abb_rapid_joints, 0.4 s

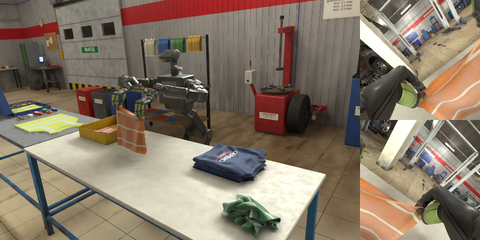R joints 102 14 -89 83 45 -73 74, 641 13 315, 38 1 -92, 92 4 38, 0, tips 13 45 122, 21 55 126, 5 57 126, -13 49 122, -27 51 110. L joints 87 48 -74 94 47 -61 49, 651 232 281, 37 -2 -93, -93 5 -37, 1, tips 14 -34 124, 22 -49 125, 6 -51 127, -12 -47 122, -27 -49 109. Torso joints 406. Base. Camera 1699 1511 729, -72 -64 -29, -65 76 -6
T_ROB_R: MoveAbsJ [101.8,13.9,-89.3,82.7,44.8,-73.1,73.6], vmax, fine, tool0;
T_ROB_R: g_MoveTo 0.0;
T_ROB_R: Set_thumb [12.8,45.2,122.2];
T_ROB_R: Set_index [21.4,55.4,125.8];
T_ROB_R: Set_middle [4.6,56.6,125.8];
T_ROB_R: Set_ring [-12.8,48.7,122.0];
T_ROB_R: Set_little [-27.3,50.6,109.6];
T_ROB_L: MoveAbsJ [86.8,48.3,-74.2,94.2,47.1,-60.6,48.8], vmax, fine, tool0;
T_ROB_L: g_MoveTo 1.1;
T_ROB_L: Set_thumb [14.1,-34.4,124.0];
T_ROB_L: Set_index [21.5,-49.5,125.4];
T_ROB_L: Set_middle [6.0,-51.5,127.3];
T_ROB_L: Set_ring [-12.3,-47.0,121.7];
T_ROB_L: Set_little [-27.2,-49.1,108.9];
Set_torso [406.4];
Set_base [0.0,0.0,0.0];

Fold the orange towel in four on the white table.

T_ROB_R: MoveAbsJ [98.4,14.0,-89.9,83.2,45.6,-73.1,73.6], vmax, fine, tool0;
T_ROB_R: Set_thumb [16.5,56.1,118.3];
T_ROB_R: Set_index [20.2,45.5,122.1];
T_ROB_R: Set_middle [4.8,49.9,123.0];
T_ROB_R: Set_ring [-12.8,49.1,122.0];
T_ROB_R: Set_little [-27.2,51.0,109.6];
T_ROB_L: MoveAbsJ [85.0,48.6,-77.0,94.5,47.8,-59.9,50.0], vmax, fine, tool0;
T_ROB_L: g_MoveTo 0.0;
T_ROB_L: Set_thumb [19.2,-70.3,106.8];
T_ROB_L: Set_index [18.3,-27.7,114.7];
T_ROB_L: Set_middle [4.7,-38.1,120.0];
T_ROB_L: Set_ring [-12.3,-47.6,121.7];
T_ROB_L: Set_little [-27.2,-49.0,108.9];
Set_base [0.0,-0.1,0.0];
